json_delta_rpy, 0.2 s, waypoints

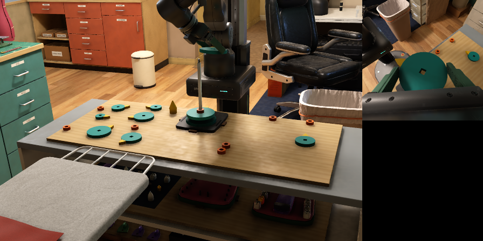R 483 124 305, -54 45 -71, 60 80 5, 98. Base. Camera 1922 642 662, -84 -38 -38, -40 92 -5

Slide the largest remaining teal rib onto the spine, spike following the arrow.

{"arm": {"position": {"x": 12.8, "y": -27.4, "z": 2.6}, "rotation": {"roll": 1.4, "pitch": 4.5, "yaw": -14.0}, "grip": 0.80}}
